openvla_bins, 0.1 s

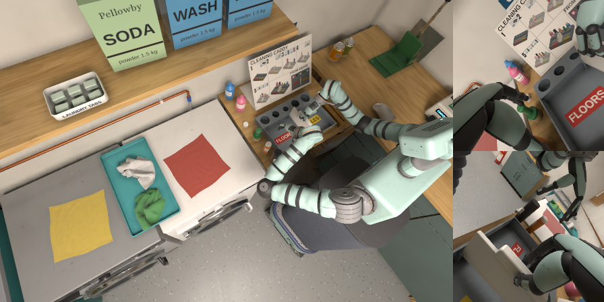R 418 -173 1293, -7 38 92, -81 51 -27, 9, tips 13 27 105, 18 50 105, 1 49 106. L 297 -77 1196, -4 39 92, 59 76 -29, 81, tips 13 10 103, 18 -89 104, 3 -90 105. Base. Camera 1234, 4 -39 -92

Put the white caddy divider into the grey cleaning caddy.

128 128 128 128 128 128 0 128 128 128 128 128 128 128 128 128 128 128 128 128 128 128 255 128 128 128 128 128 128 128 128 128 128 128 128
